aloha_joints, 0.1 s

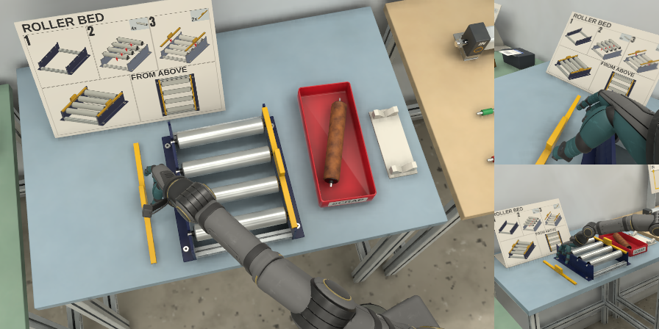R joints -48 55 -37 61 31 29 42, 648 319 71, 13 45 -88, 96 -29 0, 49, tips 13 -3 104, 12 82 105, 5 36 62. Torso joints 501. Camera 167 343 1284, 33 -19 -93, -48 -88 1
[-0.843, 0.951, -0.645, 1.059, 0.534, 0.499, 0.729, 0.61, 0.013, -0.003, 0.104, 0.012, 0.082, 0.105, 0.005, 0.036, 0.062, 0.501]

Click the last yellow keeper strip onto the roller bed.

[-0.842, 1.009, -0.643, 1.009, 0.540, 0.486, 0.760, 0.61, 0.013, -0.003, 0.104, 0.012, 0.082, 0.105, 0.005, 0.037, 0.062, 0.501]
